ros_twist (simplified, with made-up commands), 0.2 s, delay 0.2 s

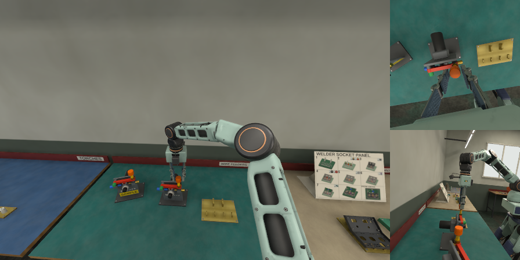R 504 343 232, 0 0 -100, 21 -98 0, 37. Base. Camera 10 153 770, 88 18 -44, 20 -98 0

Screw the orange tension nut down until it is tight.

twist: {linear: {x: -0.001, y: 0.000, z: -0.001}, angular: {x: 0.00, y: 0.00, z: -2.06}}
gripper: {position: 0.026}
cmd_vel: {linear: {x: 0.000, y: 0.000}, angular: {z: 0.00}}
